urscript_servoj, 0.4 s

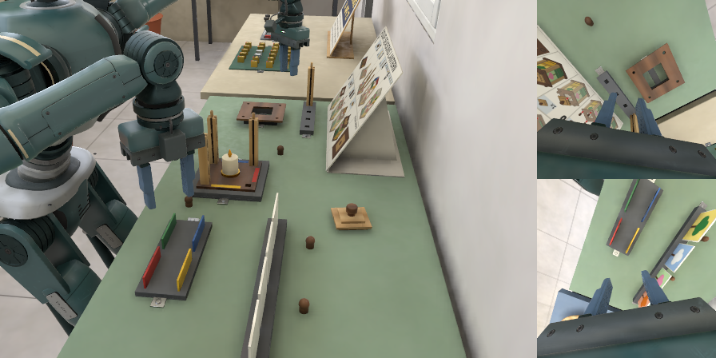R joints 97 78 -77 122 -78 106 -84, 346 -334 214, 1 0 -100, 76 65 1, 52. L joints 123 63 -124 89 -75 87 64, 473 406 174, -1 0 -100, -68 73 0, 34. Torso joints 404. Base. Camera 564 -963 621, -9 86 -51, 99 11 1
servoj([1.6948, 1.3584, -1.3358, 2.1321, -1.3551, 1.8510, -1.4682]) # right
rq_move(135) # right
servoj([2.1477, 1.0926, -2.1626, 1.5473, -1.3099, 1.5165, 1.1204]) # left
rq_move(175) # left
set_torso([0.404])
set_base([0.000, 0.000, 0.0000])

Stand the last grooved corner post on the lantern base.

servoj([1.6928, 1.3595, -1.3372, 2.1330, -1.3570, 1.8487, -1.4690]) # right
servoj([2.0143, 1.0193, -2.1090, 1.1095, -1.3041, 1.5445, 1.3266]) # left
set_torso([0.405])
set_base([0.000, 0.000, -0.0002])
